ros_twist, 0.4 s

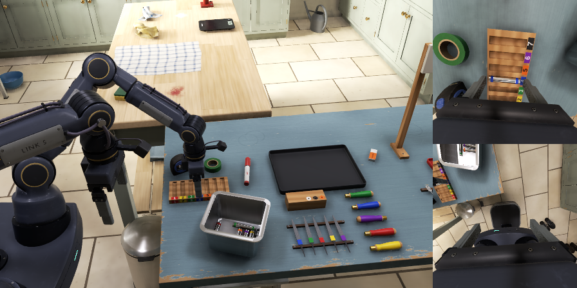R 377 -16 324, 0 0 -100, 0 -100 0, 110. L 508 336 35, 0 0 -100, 13 -99 0, 82. Camera 652 -604 928, -6 79 -61, 100 5 -4

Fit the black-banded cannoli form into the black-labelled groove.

right_twist: {linear: {x: 0.000, y: 0.000, z: 0.000}, angular: {x: 0.00, y: 0.00, z: 0.00}}
right_gripper: {position: 0.110}
left_twist: {linear: {x: 0.034, y: -0.010, z: 0.099}, angular: {x: -0.02, y: -0.22, z: -0.10}}
left_gripper: {position: 0.082}
